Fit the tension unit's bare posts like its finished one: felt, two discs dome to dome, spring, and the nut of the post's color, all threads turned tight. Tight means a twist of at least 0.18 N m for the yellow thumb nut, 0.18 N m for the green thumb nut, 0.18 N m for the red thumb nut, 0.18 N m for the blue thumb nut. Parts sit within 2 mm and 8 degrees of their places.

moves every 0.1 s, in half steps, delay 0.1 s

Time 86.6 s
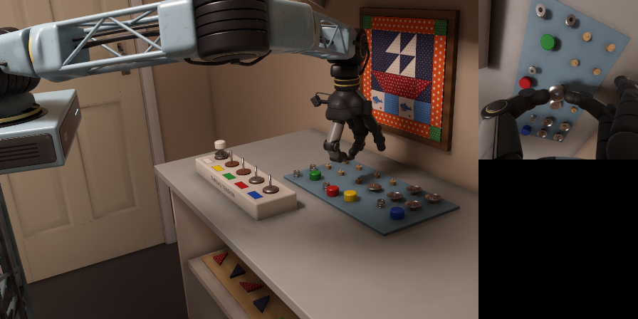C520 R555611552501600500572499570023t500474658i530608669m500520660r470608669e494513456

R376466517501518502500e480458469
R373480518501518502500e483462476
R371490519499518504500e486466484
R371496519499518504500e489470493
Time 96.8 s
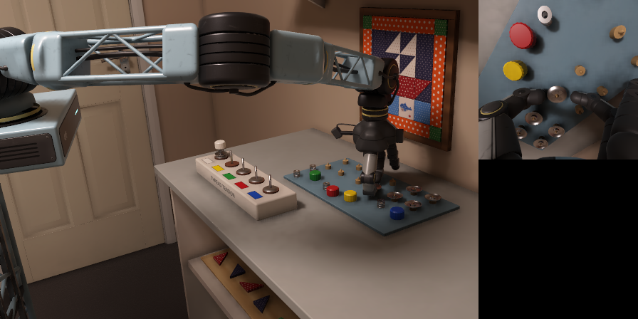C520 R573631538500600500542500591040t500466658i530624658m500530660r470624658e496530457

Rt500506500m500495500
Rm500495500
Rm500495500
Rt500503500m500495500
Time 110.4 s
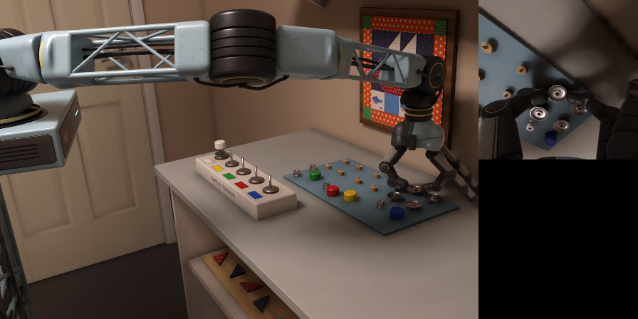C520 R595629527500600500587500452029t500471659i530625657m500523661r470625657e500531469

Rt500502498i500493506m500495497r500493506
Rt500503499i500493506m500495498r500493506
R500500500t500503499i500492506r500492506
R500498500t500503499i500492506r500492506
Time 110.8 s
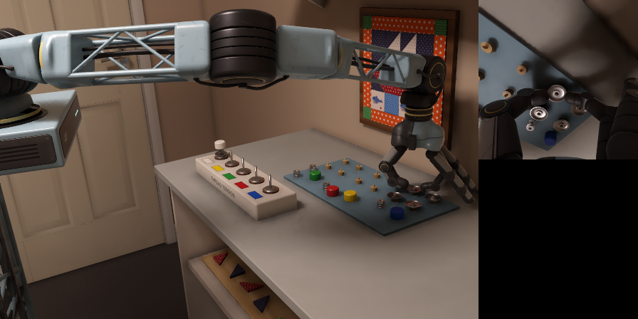C520 R595629527500600500587500452026t500472657i530618663m500521659r470618663e500531469

R500492500i500492506r500492506
R500488500i500492505m500496499r500492505
R498476501t500503499i500493504r500493504
R498460501
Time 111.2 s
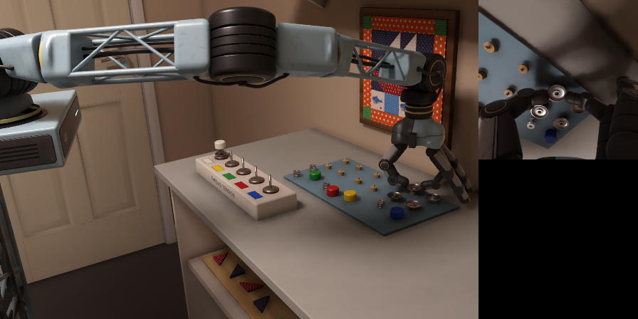C520 R595627528500600500587500451025t500472657i530608670m500521660r470608670e499529469

R481446500500496500500i500494503r500494503e491466474
R449442499500488500500i500494503r500494503e483454447
R418446497500480500500e474444427
R396450499500470500500e467440420
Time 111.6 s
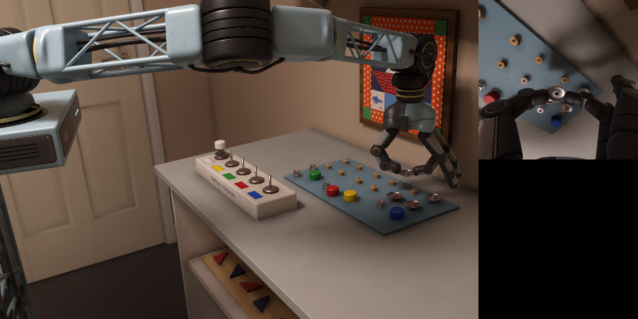C520 R585616527501600500591499458025t500472658i530601673m500521660r470601673e496519459

R382458502501462502500e464444424
R377464501501456502500e461450427
R377470501501452502500e461458433
R375476502499448504500e461466439
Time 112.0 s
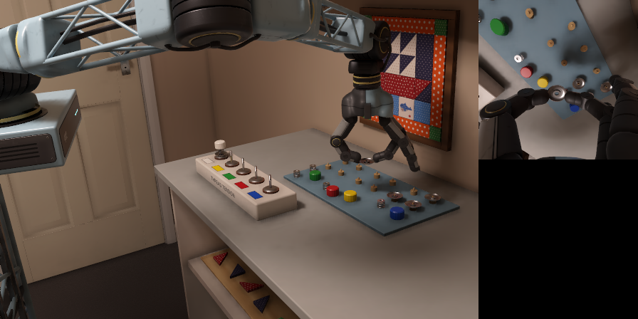C520 R560608528502600500599498488025t500472658i530601673m500521660r470601673e487507443

R375480502499448504500e463472445
R373488501499448504500e465476449
R375492500501450504500e467480455
R377498501501456504500e469484460
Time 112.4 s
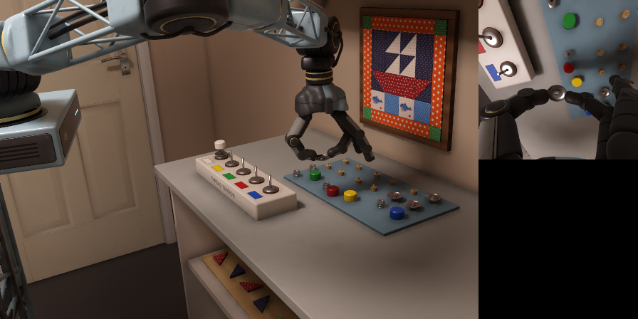C520 R534605528501600500597499525025t500472658i530600673m500521660r470601673e480501432

R390502501499464503500e473486467
R407506501499472503500e481492477
R429514502501480504500e488500485
R452520502501488504500e496510489
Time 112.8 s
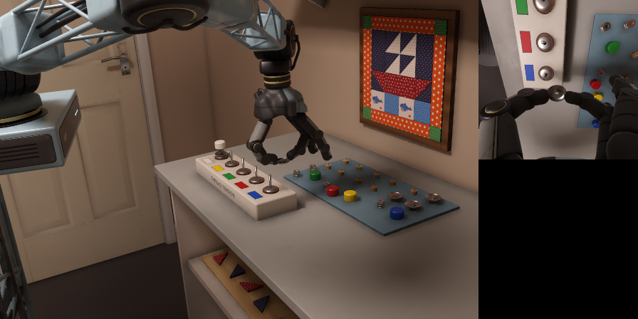C520 R514606529501600500589499545025t500472658i530600673m500521660r470600673e475499426

R470520500501494502500
R484518502
R492514501
R498510501
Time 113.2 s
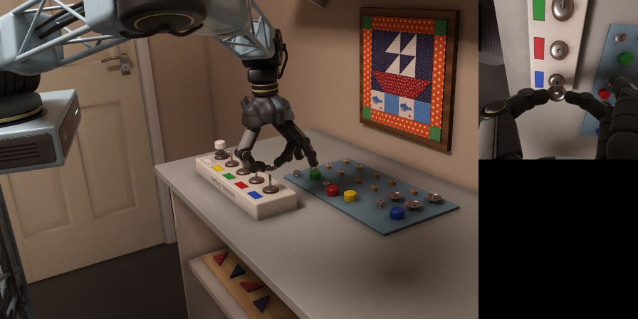C520 R510610529500600500588500548025t500472658i530600673m500521660r470600673e475501426

hold
R500502500
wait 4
R500502500
R499504498
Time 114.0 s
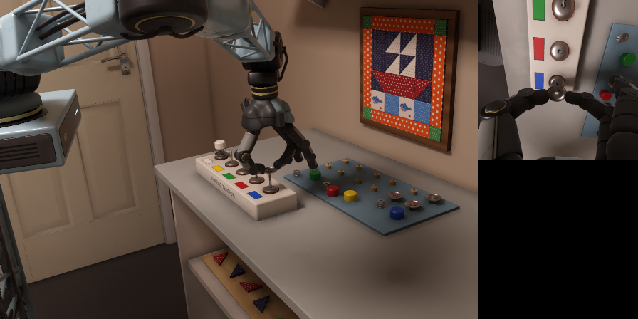C520 R510611529500600500588500547025t500472658i530600673m500521660r470600673e475501426

R499506498
R500506500
hold
R500504500
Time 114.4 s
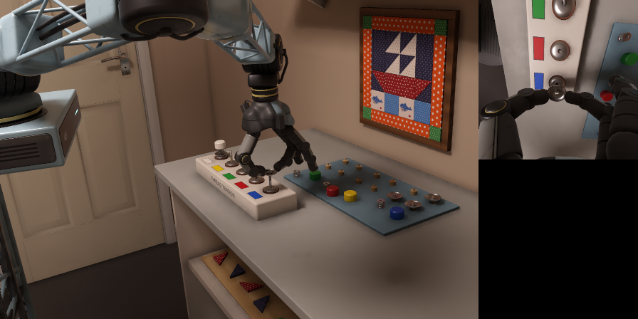C520 R510612529500600500588500547025t500472658i530600673m500521660r470600673e476502426

hold
R500502500
R500502500
R500502500
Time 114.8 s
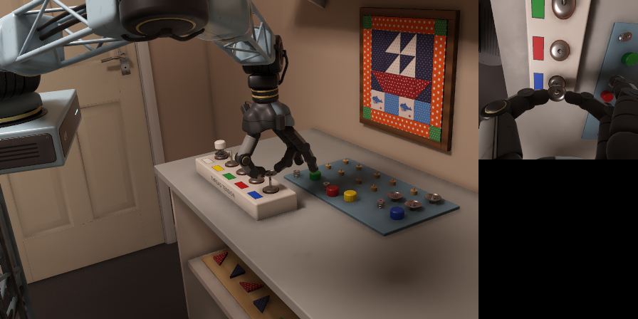C520 R510612528500600500588500547025t500472658i530600673m500521660r470600673e476502426

R500504500
hold
R500504500e503510501
R500508500
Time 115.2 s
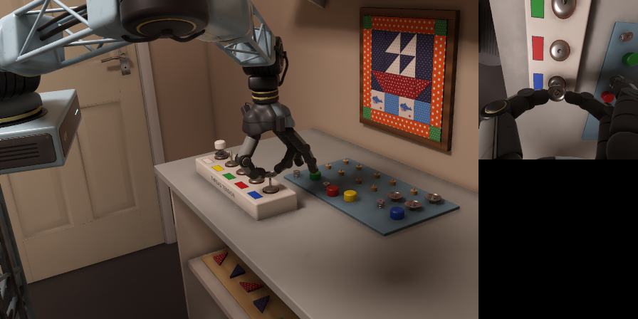C520 R510613529500600500588500547025t500472658i530600673m500521660r470600673e476503426

R500510500
R500510500
R500510500
R500510500
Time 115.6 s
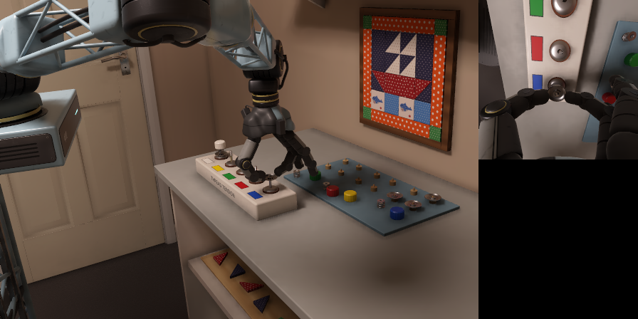C520 R510615529500600500588500548025t500472658i530600673m500521660r470600673e476504426

R500510500
R500510500
R500510500
R500510500
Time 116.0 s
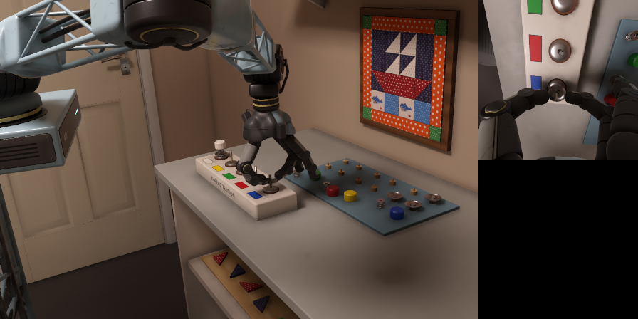C520 R510618529500600500588500547025t500472658i530600673m500521660r470600673e477505426

R498510501e503512501
R500510500e503512501
R500508500e503508501
Re501500502
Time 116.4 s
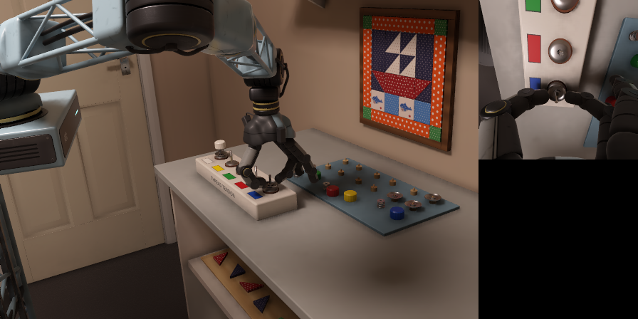C520 R510620529500600500588500547025t500472658i530600673m500521660r470600673e477507426

hold
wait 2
Rt500502499m500498499
R500498500t500500499m500499500
Rt500499500m500501500
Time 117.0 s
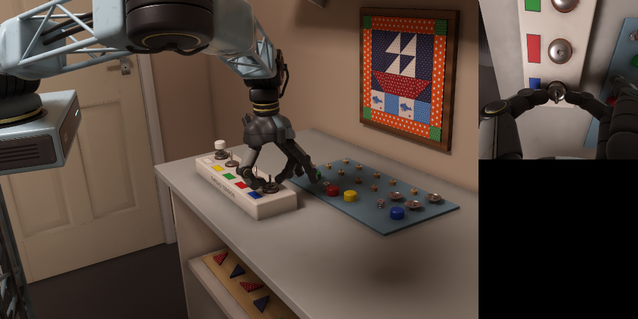C520 R510620529500600500588500547025t500472658i530600673m500521660r470600673e477507426

hold
Rt500498500m500502500
Rt500498500m500502500
R500496500t500495500i500502499m500506500r500502499
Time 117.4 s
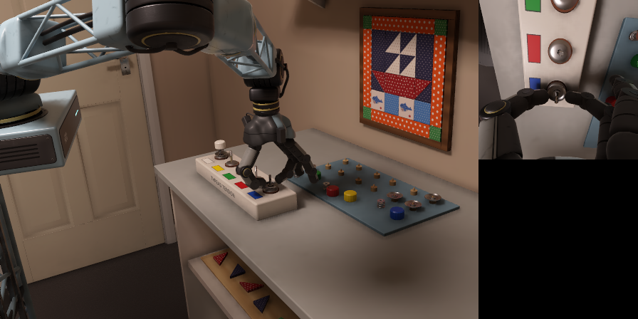C520 R510619529500600500588500547028t500471657i530600673m500522660r470600673e477507426

R500488500t500492501i500513493m500510500r500512493
R500466500i500516490m500510500r500516490e493482498
R504446499t500496500i500516489r500516489e488470496
R526438495500504500500t500499500i500512490r500513491e489468500
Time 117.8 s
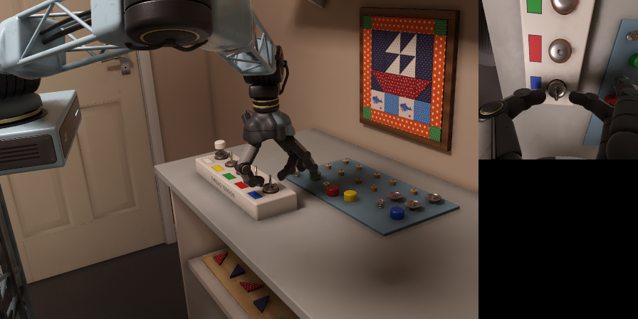C520 R510615529500600500588500547043t500465658i530613667m500532660r470612667e476503426

R557446492498512501500i500509493r500509493e498478505
R593464488498524501500i500506495r500506495e509496514
R619482483500534500500r500502498e518508521
R631498481500542500500i500501499r500505496e525516529
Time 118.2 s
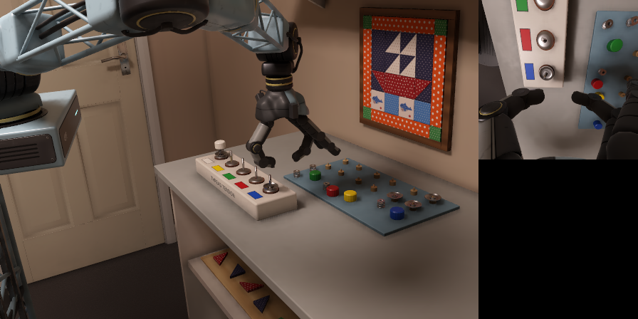C520 R524605526500600500593500536046t500464658i530623658m500533660r470621661e477501428

R633506480500548500500i500501499r500505496e530520536
R634512482499552498500e534528541
R633518480499554498500e536532547
R631524481499554498500e538536552
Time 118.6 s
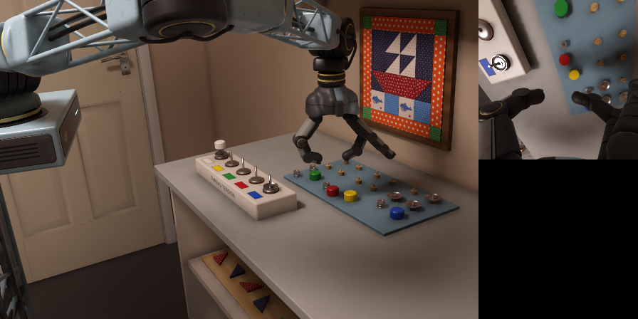C520 R549606523499600500600501507046t500464658i530624657m500534660r470625657e482505434

R630530483499552496500e538538559
R627534482499548496500e537544563
R621536482499542496500e538548569
R609534484499534496500e533548569
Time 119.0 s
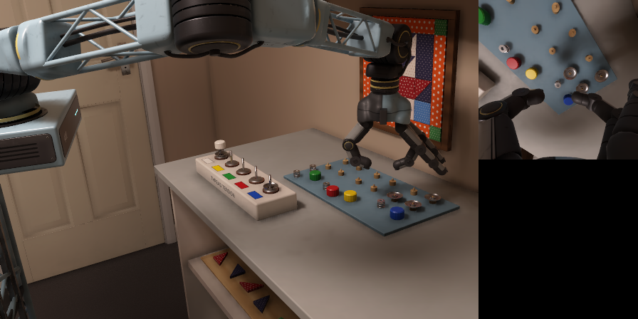C520 R579612518498600500594502466046t500464658i530624657m500534660r470623658e493517451

R593532488499528496500e531546570
R573528489499520496500e523538558
R554522491499512496500e517528547
R534518494499506496500e510526528
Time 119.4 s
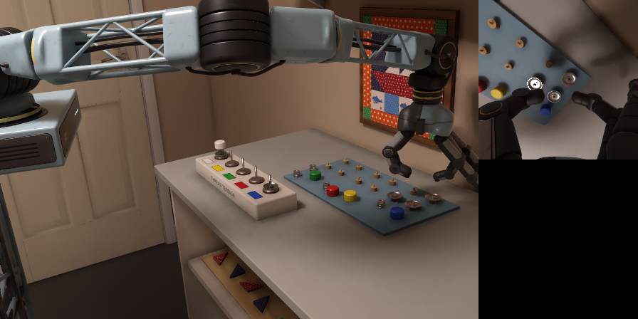C520 R597618515498600501586502449046t500464658i530624657m500534660r470623658e498525464

R523514498499504496500e507518519
R512512498
R506506500
R502504499
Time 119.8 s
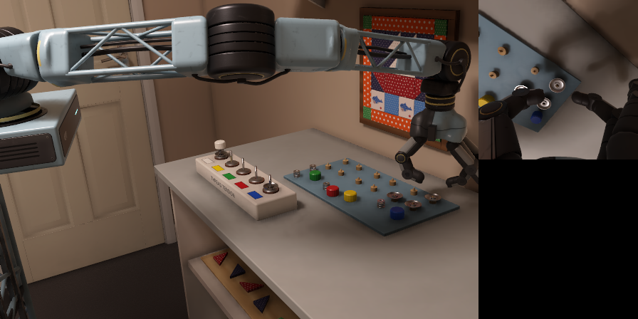C520 R601621515500600500585500447046t500464658i530624657m500534660r470623658e499528467

hold
hold
hold
hold
R498514501
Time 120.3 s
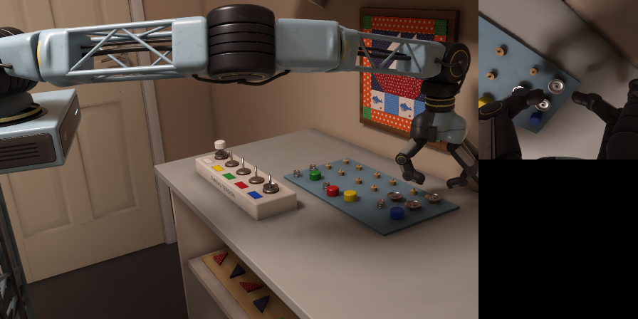C520 R602621515500600500585500447046t500464658i530624657m500534660r470623658e499528467

R498528501
R498534501
R500528500
R499520498
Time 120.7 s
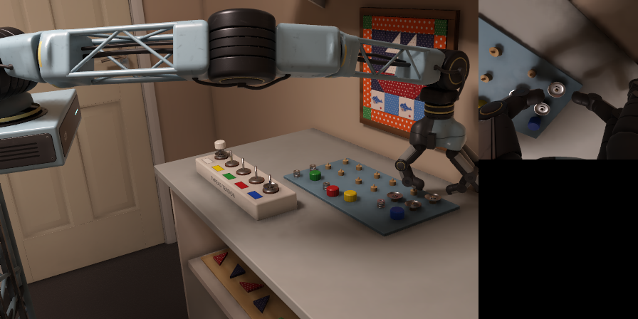C520 R601627515500600500585500447046t500464658i530624657m500534660r470623658e499531468

R500512500
R500506500
R500504500
R500502500
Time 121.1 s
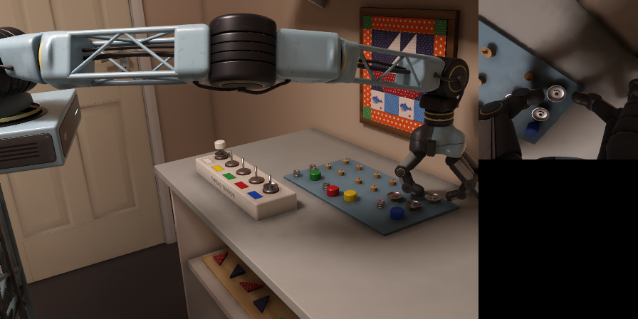C520 R601629515500600500585500447046t500464658i530624657m500534660r470623658e499532468

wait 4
Rt500502500m500497500
Rt500503500m500495500
Rt500503500
Rt500505500m500495500
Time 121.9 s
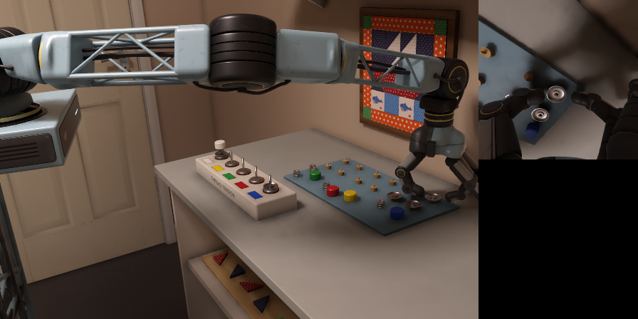C520 R601629515500600500585500447041t500466658i530624657m500531660r470623658e499532468

Rt500506500m500495500
Rm500495500
Rt500504500m500495500
Rt500503500m500495500
